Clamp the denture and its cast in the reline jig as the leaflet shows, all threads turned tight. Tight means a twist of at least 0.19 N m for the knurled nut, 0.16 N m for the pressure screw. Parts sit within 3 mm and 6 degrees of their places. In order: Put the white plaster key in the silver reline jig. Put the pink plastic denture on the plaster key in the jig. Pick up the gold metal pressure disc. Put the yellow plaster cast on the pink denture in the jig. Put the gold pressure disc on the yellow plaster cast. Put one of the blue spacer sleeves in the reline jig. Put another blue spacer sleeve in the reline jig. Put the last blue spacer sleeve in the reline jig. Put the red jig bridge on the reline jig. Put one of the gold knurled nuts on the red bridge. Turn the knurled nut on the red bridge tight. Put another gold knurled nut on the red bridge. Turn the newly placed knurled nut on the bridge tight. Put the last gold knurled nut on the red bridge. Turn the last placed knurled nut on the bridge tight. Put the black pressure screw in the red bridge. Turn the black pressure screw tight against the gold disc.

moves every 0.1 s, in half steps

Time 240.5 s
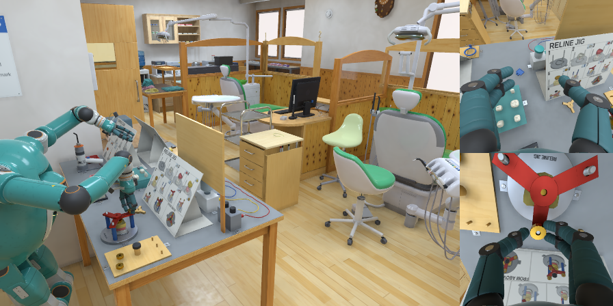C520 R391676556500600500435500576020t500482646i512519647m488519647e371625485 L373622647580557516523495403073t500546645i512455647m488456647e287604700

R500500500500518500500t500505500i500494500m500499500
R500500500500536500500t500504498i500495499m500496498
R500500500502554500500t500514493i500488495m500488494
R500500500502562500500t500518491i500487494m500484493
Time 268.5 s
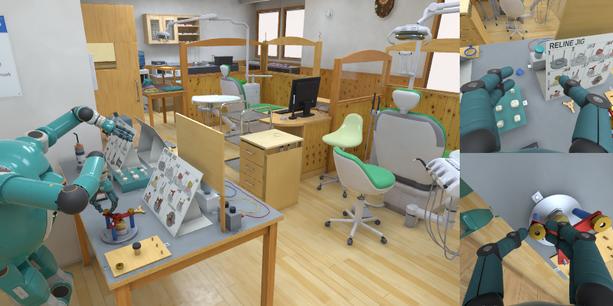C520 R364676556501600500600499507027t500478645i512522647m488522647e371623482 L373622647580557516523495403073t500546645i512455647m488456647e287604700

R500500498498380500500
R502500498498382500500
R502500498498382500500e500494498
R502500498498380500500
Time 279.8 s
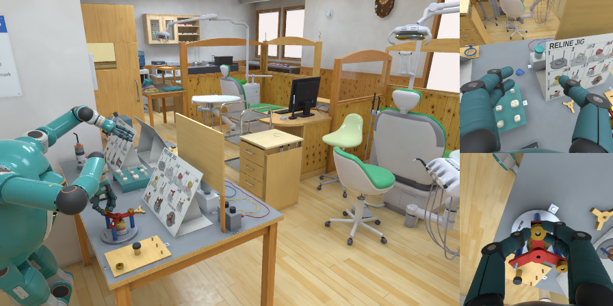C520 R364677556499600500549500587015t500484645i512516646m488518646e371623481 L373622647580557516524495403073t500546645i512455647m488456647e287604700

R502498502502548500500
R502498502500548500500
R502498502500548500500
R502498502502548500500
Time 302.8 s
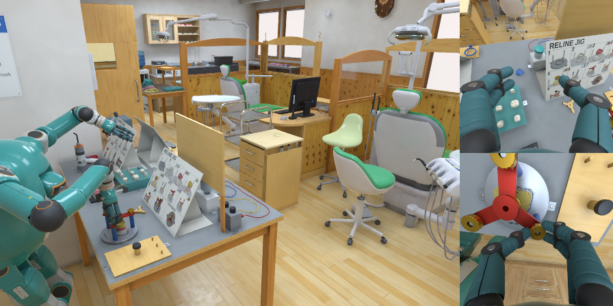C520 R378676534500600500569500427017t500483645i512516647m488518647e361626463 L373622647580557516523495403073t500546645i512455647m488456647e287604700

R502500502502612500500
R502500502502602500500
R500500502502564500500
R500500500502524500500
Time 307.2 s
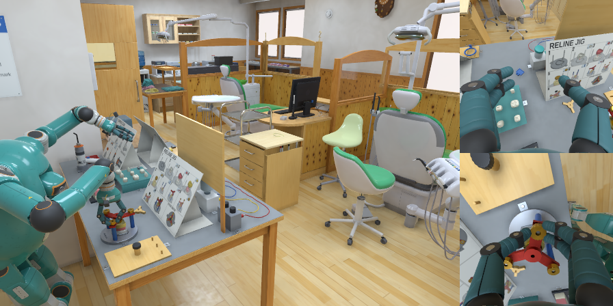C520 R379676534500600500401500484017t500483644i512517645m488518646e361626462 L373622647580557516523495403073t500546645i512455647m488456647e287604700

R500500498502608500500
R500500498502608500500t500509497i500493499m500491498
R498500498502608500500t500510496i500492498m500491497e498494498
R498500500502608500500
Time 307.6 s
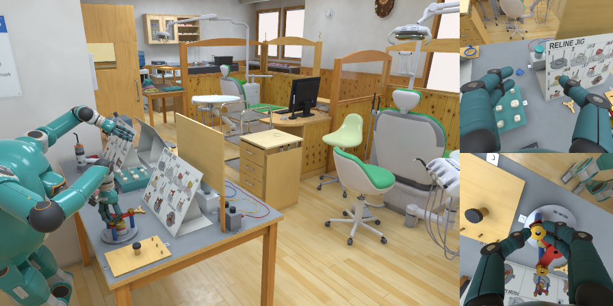C520 R379676533500600500420501560016t500484644i512517646m488518646e360626462 L373622647580557516523495403073t500546645i512455647m488456647e287604700

R498500500502608502500m500491497
R498500500502608502500t500508497i500494498m500493498
R498500500502608500500t500510497i500493498m500492498
R498500500502608500500t500507498i500495499m500494498
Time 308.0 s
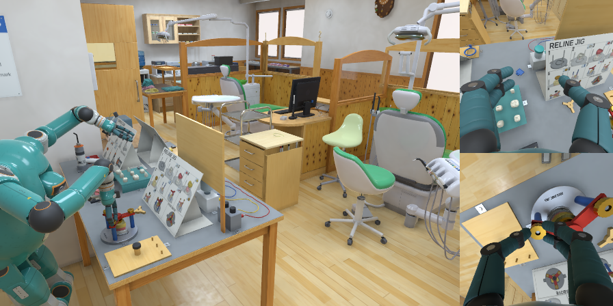C520 R379676533500600500478500598016t500483644i512517646m488517646e360626462 L373622647580557516523495403073t500546645i512455647m488456647e287604700

R498500500502608500500e500494498
R498500502502608500500
R498500502502608500500i500495498
R498500502502608500500t500509497i500494498m500493498
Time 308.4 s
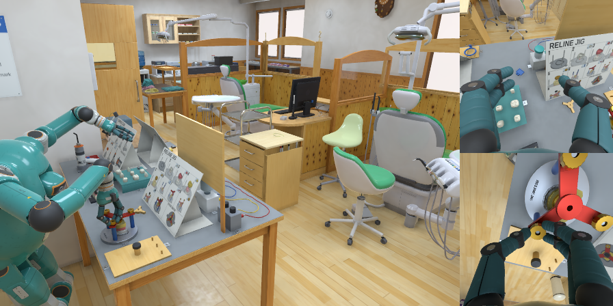C520 R378676533500600500564500577016t500483645i512517646m488517646e360626462 L373622647580557516523495403073t500546645i512455647m488456647e287604700

R500500502502608500500t500510496i500493497m500492497
R500500502502608500500t500511496m500491497
R500500502502608500500t500512496i500492498m500490497
R500500502502608500500e500496500
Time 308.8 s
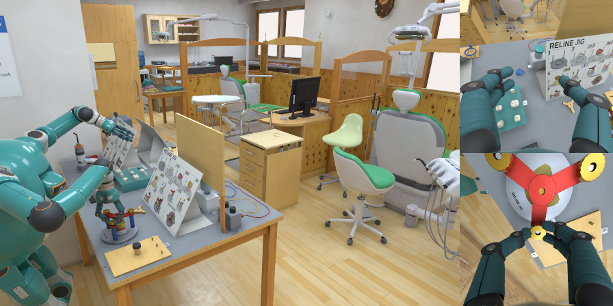C520 R378676534500600500600500508016t500484645i512516646m488517646e360627462 L373622647580557516523495403073t500546645i512455647m488456647e287604700

R501500504502610500500
R503500504502610500500
R502502502502608500500
R502502502502608500500
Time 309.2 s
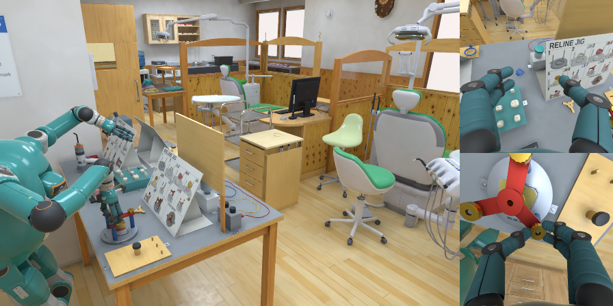C520 R378676534500600500574500433016t500484645i512516647m488517647e361627463 L373622647580557516524495403073t500546645i512455647m488456647e287604700

R502502502502608500500
R502502502502608500500e502496502
R502502500502600500500i500491496
R502500500502564500500
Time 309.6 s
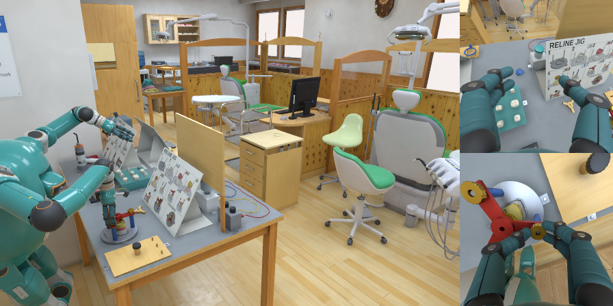C520 R379676535500600500509500400016t500484645i512516646m488517647e361626463 L373622647580557516524495403073t500546645i512455647m488456647e287604700

hold
hold
hold
R500500500500498500500t500506498i500496499m500495499
R500500500500488500500t500501500i500499500m500499500
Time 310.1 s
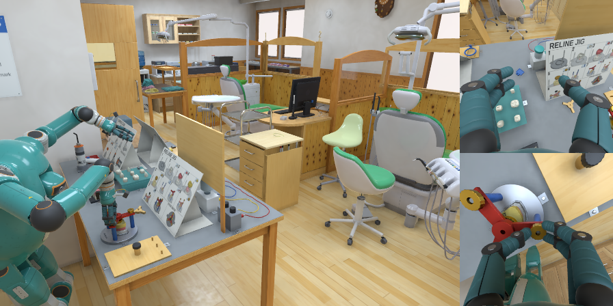C520 R379676535500600500505500400016t500484645i512516646m488517647e361626463 L373622647580557516523495403073t500546645i512455647m488456647e287604700

R500502500498450500500t500498500i500501500m500502500
R498502500498408500500t500497500i500502500m500503500
R498502500498388500500t500496500i500504500m500504500
R500500498498384500500m500503500
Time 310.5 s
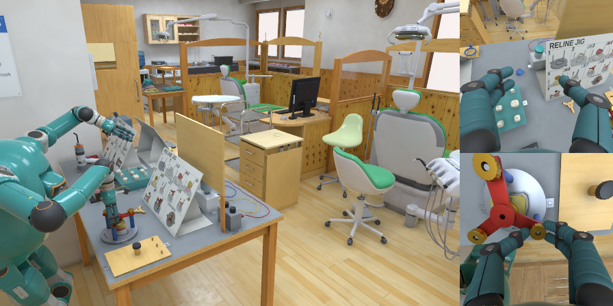C520 R378676535500600500550500413021t500481645i512519647m488520647e361627463 L373622647580557516524495403073t500546645i512455647m488456647e287604700

R498500498498382498500
R498500498498382500500t500498500
R500500498498384500500t500498500i500501500
R500500498498384500500
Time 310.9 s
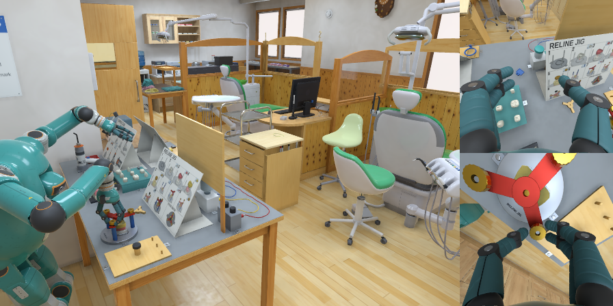C520 R378676534500600500600500493027t500478646i512522647m488522647e361627463 L373622647580557516523495403073t500546645i512455647m488456647e287604700

R499500496498384500500
R501500496498384500500t500499500
R502500498498384500500
R502500500498384500500e500492498
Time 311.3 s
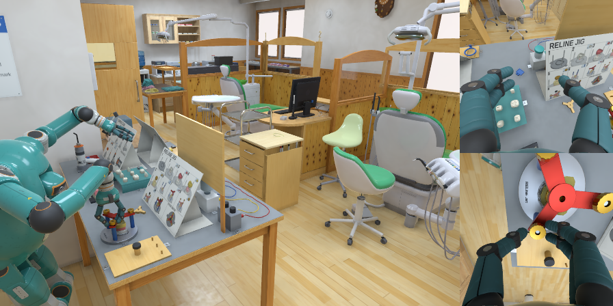C520 R378676533500600500570500571028t500477646i512522647m488523647e360627462 L373622647580557516523495403073t500546645i512455647m488456647e287604700

R502500500498382500500
R502500498498382500500
R502500498498384500500
R502500500498384500500
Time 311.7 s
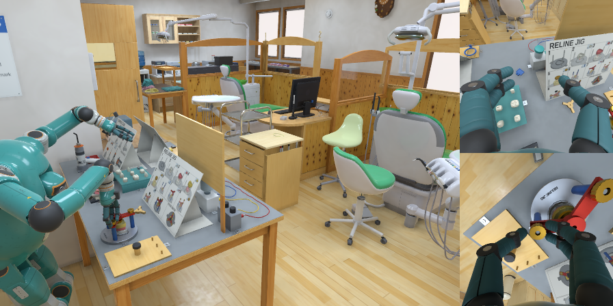C520 R379676533500600500490500600028t500476646i512522647m488523647e360626462 L373622647580557516523495403073t500546645i512455647m488456647e287604700

R502500502498384500500
R502500502498384500500
R502500502498384498500
R502500502498384498500
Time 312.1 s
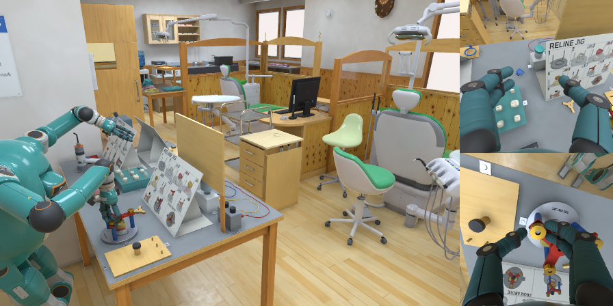C520 R379676533500600500418500557028t500476646i512522647m488523647e360626462 L373622647580557516523495403073t500546645i512455647m488456647e287604700

R502500502498384500500
R500500502498382500500
R500500502498382500500
R500500502498384500500
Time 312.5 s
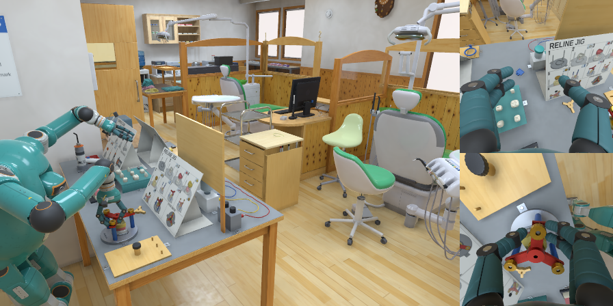C520 R379676534500600500404500473028t500476646i512522647m488523647e360627462 L373622647580557516523495403073t500546645i512455647m488456647e287604700

R498500502498384500500
R498500502498392500500
R500500502500432500500
hold
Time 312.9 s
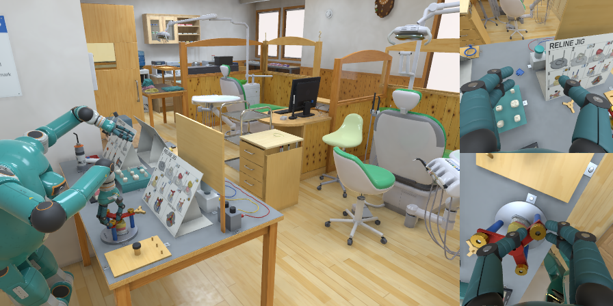C520 R379676534500600500445500416028t500476646i512522647m488523647e361627463 L373622647580557516524495403073t500546645i512455647m488456647e287604700

R500500500500496500500
hold
Rt500504500i500496500m500495500
R500500500500502500500t500510500i500495500m500494500
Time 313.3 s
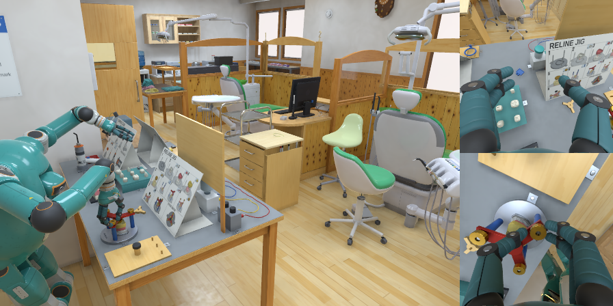C520 R379676534500600500447500415025t500478646i512521647m488521647e361627463 L373622647580557516523495403073t500546645i512455647m488456647e287604700

R500500500500506500500t500505500i500495500
R500500500500512500500t500505500i500495500m500499500e500492498
R500500500500522500500t500501500i500499500m500498499
R502500500502552500500t500511496i500493498m500491497
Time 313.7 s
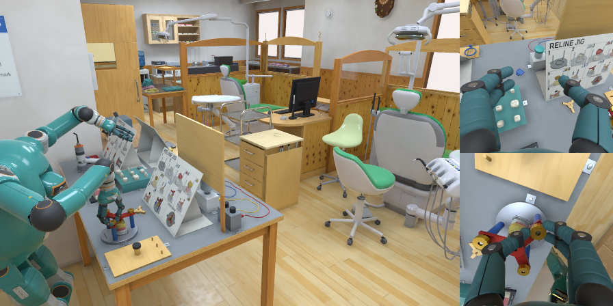C520 R379676534500600500435500424019t500482646i512518647m488519647e361626463 L373622647580557516523495403073t500546645i512455647m488456647e287604700

R502502498502584500500t500518492i500487495m500484494
R500500498502600500500t500519491i500486494m500484494
R500500498500602500500
R500500498502602500500
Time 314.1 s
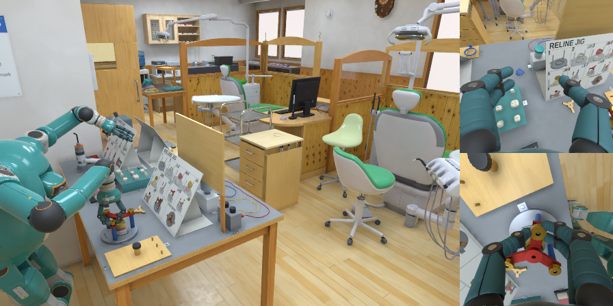C520 R379676534500600500403500477015t500484645i512516646m488517647e361626462 L373622647580557516523495403073t500546645i512455647m488456647e287604700

R500500498502602500500
R500500498502602500500
R500500498502602500500e500494500
R498500500502602500500
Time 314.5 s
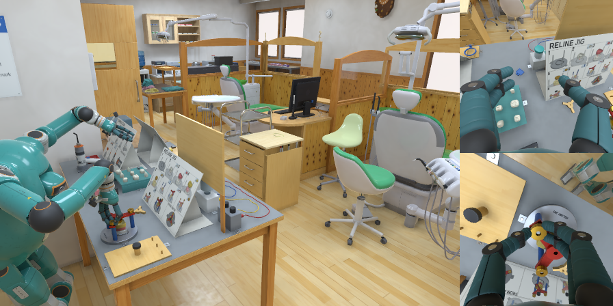C520 R379676533500600500419500559015t500485645i512516646m488517647e360626462 L373622647580557516523495403073t500546645i512455647m488456647e287604700

R498498500502602500500
R498498500502602500500t500519491i500486495m500484494
R498500500502602500500t500521490i500484494m500482493
R498500502502602502500t500523488i500482493m500480492
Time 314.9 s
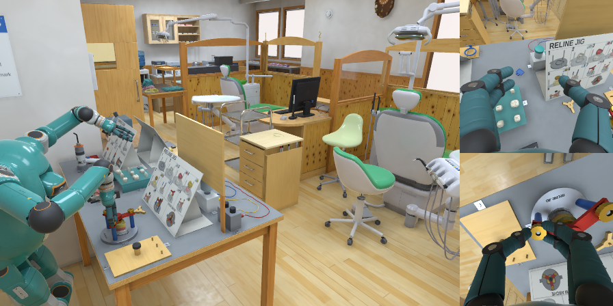C520 R378677533500600500482500598015t500485645i512516646m488517646e360626462 L373622647580557516523495403073t500546645i512455647m488456647e287604700

R498500502502602502500t500524488
R498500502502602500500e500494500
R500498502502600500500
R500498502502580500500
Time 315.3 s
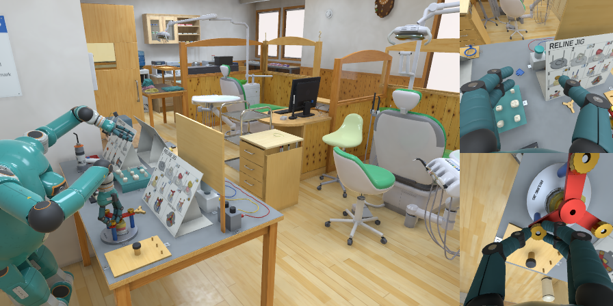C520 R378677533500600500552500585014t500485645i512516646m488517646e360626462 L373622647580557516523495403073t500546645i512455647m488456647e287604700

R500500502502560500500
R500500502500550500500
R502498502500548500500
R502498502502548500500
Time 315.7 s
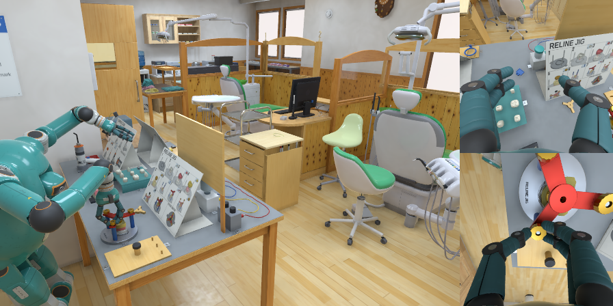C520 R378677534500600500577501563014t500485645i512516646m488517646e360626462 L373622647580557516524495403073t500546645i512455647m488456647e287604700

R502498502502548500500
R502498502500548500500
R502500502500548500500
R502500502502548500500
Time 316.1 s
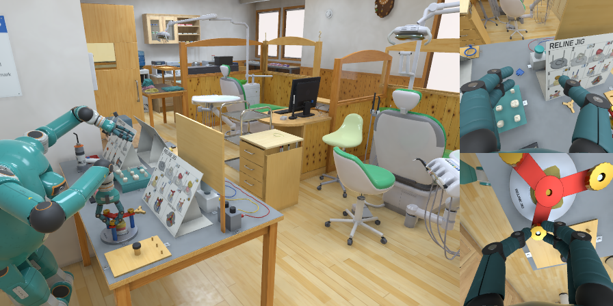C520 R378677534499600500596501527014t500484645i512516646m488517646e360627462 L373622647580557516523495403073t500546645i512455647m488456647e287604700

R502498502502548498500
R502498502500550498500
R502500502500550500500
R502500502502548500500
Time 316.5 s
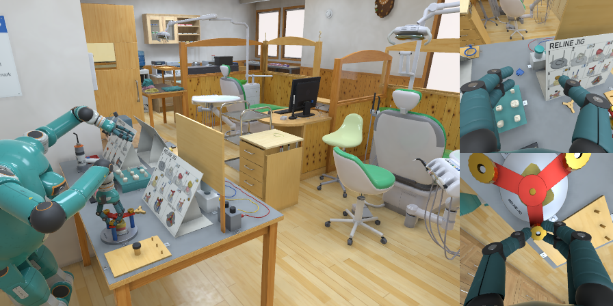C520 R378677534500600500600500491014t500485645i512516646m488517646e361627463 L373622647580557516523495403073t500546645i512455647m488456647e287604700

R502498500502548500500
R502498500502548500500e500492500
R502500502500548500500
R502498500500548500500
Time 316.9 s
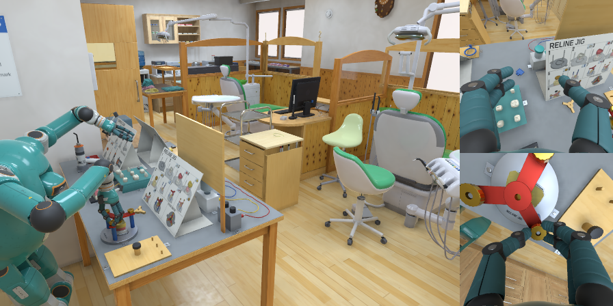C520 R378677534500600500590500457014t500485645i512516646m488517647e361627462 L373622647580557516524495403073t500546645i512455647m488456647e287604700

R502498500500548500500
R502500500500536500500
R502500500500524500500
R500500500500500500500
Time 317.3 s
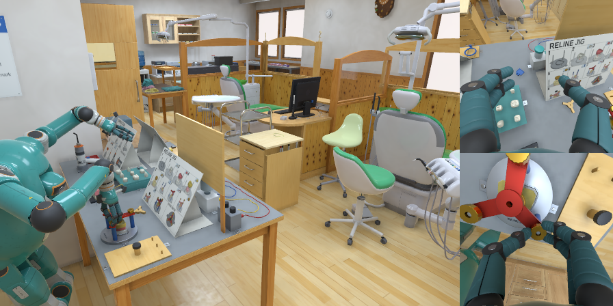C520 R378677535499600500579500439015t500484645i512516646m488517647e361627463 L373622647580557516523495403073t500546645i512455647m488456647e287604700

hold
hold
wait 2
R500500500500502500500
R500500500500510500500
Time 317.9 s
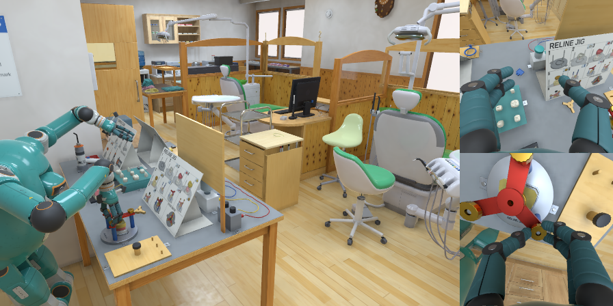C520 R378677534499600500581500442014t500485645i512516646m488517647e361627463 L373622647580557516524495403073t500546645i512455647m488456647e287604700

R500500500500520500500
R500500500500524500500
R500500500500498500500
hold
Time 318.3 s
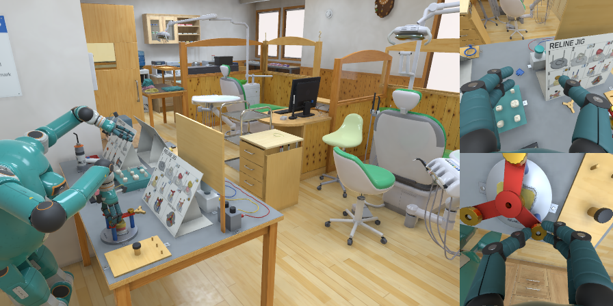C520 R378677535499600500578500437014t500485645i512516646m488517647e361627463 L373622647580557516523495403073t500546645i512455647m488456647e287604700

hold
R500500500500500500500
hold
Rt500520491i500485494m500483494
Rt500508497i500494498m500494498
Rt500499500i500501500m500501500
Rt500498500i500502500m500502500
Rt500497500i500503500m500503500
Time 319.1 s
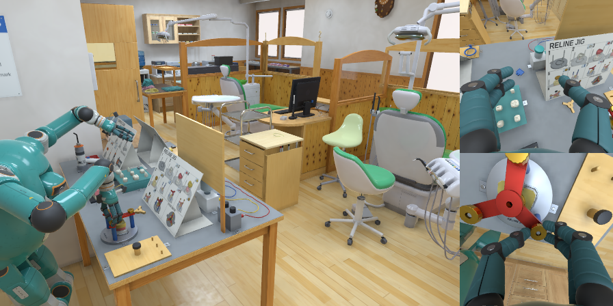C520 R378677535499600500578500438019t500482645i512518646m488520647e361627463 L373622647580557516523495403073t500546645i512455647m488456647e287604700

Rt500496500i500504500m500504500
Rt500490500i500509500m500508500
Rt500492500i500509500m500506500
Ri500505500m500503500
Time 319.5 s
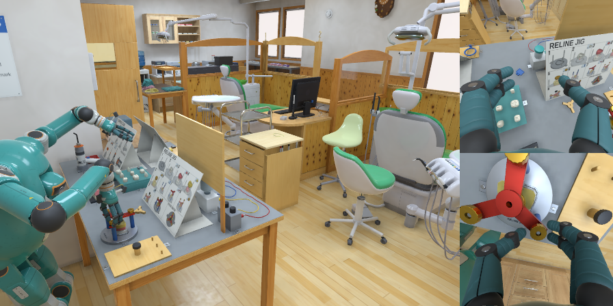C520 R378677535499600500578500438035t500474645i512526647m488526647e361627463 L373622647580557516523495403073t500546645i512455647m488456647e287604700

hold
R500498500i500499500
R500478500
R504454497500494500500
R521448484500464500500
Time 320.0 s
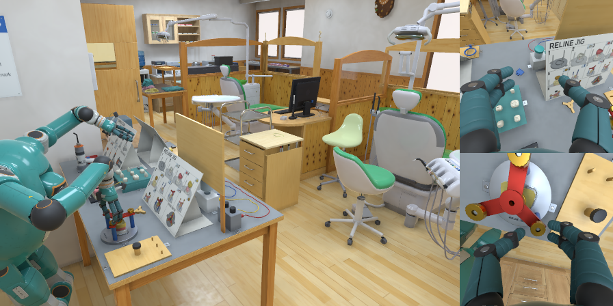C520 R378672534500600500579500439036t500473645i512526647m488526647e361625463 L373622647580557516523495403073t500546645i512455647m488456647e287604700

R539456468498432500500
R551482458498412500500
R555510455498406500500
R555526455498404500500
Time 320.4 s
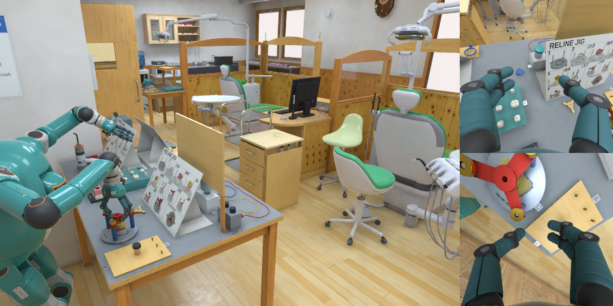C520 R388668526499600500600501494036t500473645i512526647m488526647e359622460 L373622647580557516523495403073t500546645i512455647m488456647e287604700

R555528455498402498500
R555528455500402498500
R553526458498404500500
R546522463498414500500
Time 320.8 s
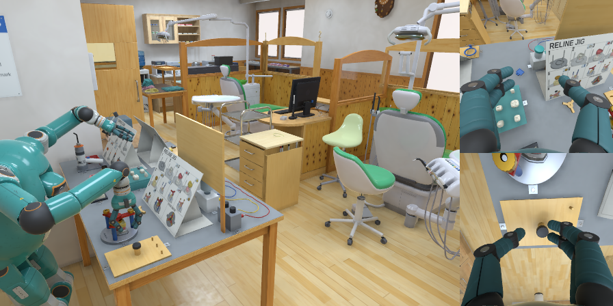C520 R400673517499600500579500561036t500473645i512526647m488526647e357625457 L373622647580557516523495403073t500546645i512455647m488456647e287604700

R539520468498430498500
R528514477500450498500
R518510487500468500500
R509504494500484500500
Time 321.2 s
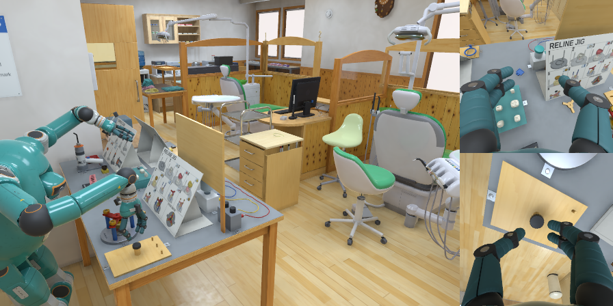C520 R406677511499600501549500587036t500473645i512526647m488526647e356626457 L373622647580557516523495403073t500546645i512455647m488456647e287604700

hold
R500500500500498498500
hold
hold
